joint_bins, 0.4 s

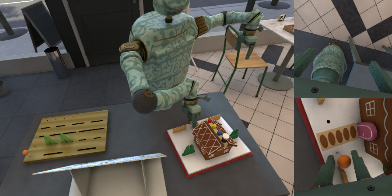R joints 96 29 -112 126 87 -101 64, 410 -120 42, 33 -12 -94, 88 -31 35, 34. L joints 137 103 -112 132 147 -137 145, 298 433 200, 0 0 -100, 88 -48 0, 110. Torso joints 296. Base. Camera 736 -600 763, -61 40 -69, 60 80 -7

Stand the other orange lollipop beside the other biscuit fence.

139 127 130 136 142 123 135 79 128 128 128 128 128 128 128 255 128 128 128 128
